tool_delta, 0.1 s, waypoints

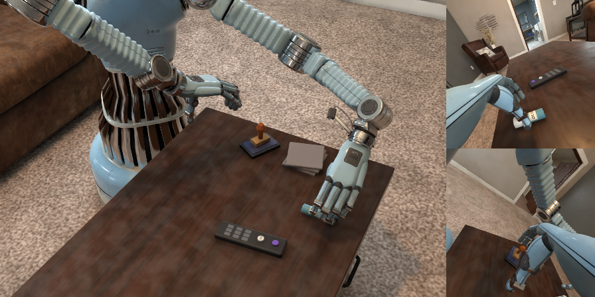R -55 766 1060, 0 100 -1, 83 0 56, 106, tips 16 28 126, 25 150 128, 7 151 127, -11 152 123, -28 153 105. L 217 865 814, -25 96 11, 41 0 91, 60, tips 16 -51 128, 25 -128 127, 6 -128 127, -11 -128 122, -28 -130 106. Camera 926, -2 65 76, 100 3 0

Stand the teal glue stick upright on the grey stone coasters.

R500500501499500500501t500499500i500500500m500500500r500499500l500501500 L491500534500500500487t500493500i500508500m500507500r500508500l500507500
